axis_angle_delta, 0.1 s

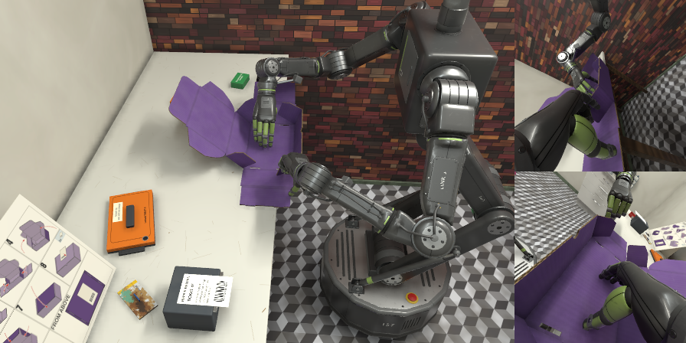R 488 -51 816, 1 1 -100, -3 100 1, 87, tips 15 -3 125, 21 95 126, 3 102 125, -12 99 122, -28 99 105. L 402 189 843, 35 -25 -90, -10 95 -31, 53, tips 15 0 124, 15 -91 126, 6 -44 74, -10 -40 66, -22 -39 60. Base. Camera 379 1097 1711, 10 -73 -68, -99 -11 -2

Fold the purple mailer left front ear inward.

right position: -0.2 -0.2 -1.3; rotation: -0.82 0.56 0.14 0.8; gripper: 7.2; thumb: 0.1 1.3 0.2; index: 0.0 -0.4 0.1; middle: 0.0 -0.5 0.1; ring: 0.0 0.0 0.0; little: 0.0 0.1 0.0
left position: 1.8 -2.6 0.6; rotation: 0.27 -0.04 -0.96 4.2; gripper: 5.4; thumb: 0.0 0.0 0.0; index: 0.0 -0.2 0.0; middle: 0.0 0.1 0.0; ring: 0.0 0.0 0.0; little: 0.0 0.0 0.0
base: 0.0 0.0 0.0
